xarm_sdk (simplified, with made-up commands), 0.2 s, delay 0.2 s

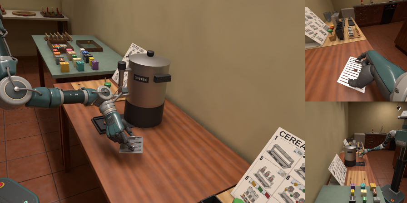R 266 -663 83, 32 -56 -76, -87 -50 0, 46, tips 15 8 124, 15 92 126, 7 45 62, -10 43 56, -22 42 51. Base. Camera -408 -1029 656, 82 36 -45, 45 -88 12
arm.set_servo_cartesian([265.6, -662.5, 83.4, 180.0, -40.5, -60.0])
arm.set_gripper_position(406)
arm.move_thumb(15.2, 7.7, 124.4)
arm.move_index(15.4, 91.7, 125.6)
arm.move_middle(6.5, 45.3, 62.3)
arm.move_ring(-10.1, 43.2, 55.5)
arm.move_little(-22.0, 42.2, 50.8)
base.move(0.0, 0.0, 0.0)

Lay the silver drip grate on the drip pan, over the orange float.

arm.set_servo_cartesian([265.2, -662.9, 83.4, 180.1, -40.5, -60.1])
arm.set_gripper_position(268)
arm.move_thumb(15.7, 20.9, 123.7)
arm.move_index(16.0, 78.3, 126.0)
arm.move_middle(6.6, 44.5, 63.0)
arm.move_ring(-10.4, 42.7, 55.7)
arm.move_little(-21.6, 42.2, 50.8)
base.move(26.5, 39.0, -2.1)
